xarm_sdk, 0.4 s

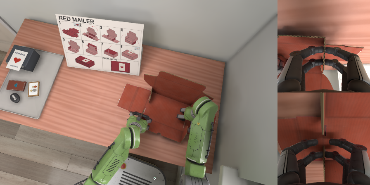R 537 -128 26, 1 0 -100, -2 100 0, 25, tips 18 -20 131, 18 21 131, -18 8 130, -18 -7 130. L 451 103 48, 48 -3 -87, 1 100 -3, 0, tips 18 8 130, 18 -6 130, -18 -7 130, -18 8 130. Base. Camera 304 70 981, 28 9 -96, 34 -94 1
right.set_servo_cartesian([536.8, -128.2, 25.9, 179.9, 0.4, -179.1])
right.set_gripper_position(169)
right.move_thumb(18.5, -20.4, 130.8)
right.move_index(18.4, 20.6, 130.8)
right.move_middle(-18.4, 7.5, 129.7)
right.move_ring(-18.4, -7.1, 129.7)
left.set_servo_cartesian([450.7, 103.4, 48.3, -178.1, 29.0, -179.9])
left.set_gripper_position(0)
left.move_thumb(17.9, 8.0, 130.0)
left.move_index(18.4, -5.8, 130.5)
left.move_middle(-18.4, -6.6, 129.8)
left.move_ring(-18.4, 7.9, 130.1)
base.move(0.0, 0.0, 0.0)

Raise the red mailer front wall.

right.set_servo_cartesian([536.8, -128.1, 24.0, 179.9, 0.2, -179.1])
right.set_gripper_position(168)
right.move_thumb(18.5, -20.5, 130.8)
right.move_index(18.4, 20.4, 130.7)
right.move_middle(-18.4, -1.0, 125.5)
right.move_ring(-18.4, 1.3, 125.2)
left.set_servo_cartesian([468.3, 100.0, 48.0, -169.0, 6.5, -179.5])
left.move_thumb(18.2, -4.4, 120.4)
left.move_index(18.4, 15.1, 113.7)
left.move_middle(-18.4, 14.3, 114.1)
left.move_ring(-18.4, -15.0, 113.7)
